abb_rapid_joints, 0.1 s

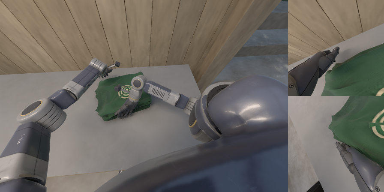R joints 51 36 -84 94 73 -90 45, 310 -35 100, -80 44 -41, 57 32 -76, 30, tips 56 104 74, 27 144 97, 4 154 101, -18 145 98, -40 123 85. L joints -7 69 -80 36 44 -55 50, 664 -43 88, -7 0 -100, -100 5 7, 0, tips 64 -96 79, 23 -80 105, 5 -84 111, -13 -78 106, -32 -69 91. Torso joints 641. Base. Head -28 58. Camera 95 -33 688, 46 -25 -85, -47 -88 0
T_ROB_R: MoveAbsJ [51.4,35.6,-84.2,93.6,73.3,-90.5,45.0], vmax, fine, tool0;
T_ROB_R: g_MoveTo 29.6;
T_ROB_R: Set_thumb [55.8,104.0,74.2];
T_ROB_R: Set_index [26.5,143.6,96.8];
T_ROB_R: Set_middle [4.0,153.6,101.2];
T_ROB_R: Set_ring [-17.7,145.0,97.6];
T_ROB_R: Set_little [-39.6,122.8,85.3];
T_ROB_L: MoveAbsJ [-7.2,69.4,-79.6,36.0,44.2,-55.5,50.2], vmax, fine, tool0;
T_ROB_L: g_MoveTo 0.0;
T_ROB_L: Set_thumb [64.2,-95.8,79.4];
T_ROB_L: Set_index [22.5,-80.5,104.8];
T_ROB_L: Set_middle [4.8,-84.2,110.7];
T_ROB_L: Set_ring [-13.4,-78.2,106.0];
T_ROB_L: Set_little [-32.0,-68.7,91.1];
Set_torso [641.2];
Set_base [0.0,0.0,0.0];
Set_head [-28.0,58.1];

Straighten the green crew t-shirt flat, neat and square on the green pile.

T_ROB_R: MoveAbsJ [49.8,35.9,-83.1,92.6,73.6,-89.9,45.4], vmax, fine, tool0;
T_ROB_R: g_MoveTo 28.7;
T_ROB_R: Set_thumb [55.6,104.1,73.8];
T_ROB_R: Set_index [26.3,143.0,96.4];
T_ROB_R: Set_middle [4.2,154.2,100.9];
T_ROB_R: Set_ring [-17.6,145.0,97.6];
T_ROB_R: Set_little [-39.6,122.9,85.2];
T_ROB_L: g_MoveTo 0.6;
T_ROB_L: Set_thumb [64.3,-95.7,79.5];
T_ROB_L: Set_index [22.5,-80.4,104.9];
T_ROB_L: Set_middle [4.8,-84.3,110.7];
T_ROB_L: Set_little [-32.1,-68.6,91.1];
Set_base [0.0,0.1,0.0];
Set_head [-27.9,58.1];
